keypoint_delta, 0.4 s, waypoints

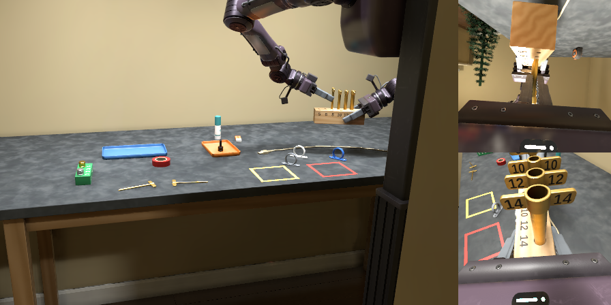R 438 402 1705, -84 53 6, 7 1 100, 50. L 377 331 1717, 90 43 -6, 7 0 100, 7. Base. Camera 543, 1 31 95, 100 -2 0

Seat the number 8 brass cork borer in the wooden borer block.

R501499500500500510498500490 L500507500501501514499501484 B500500500
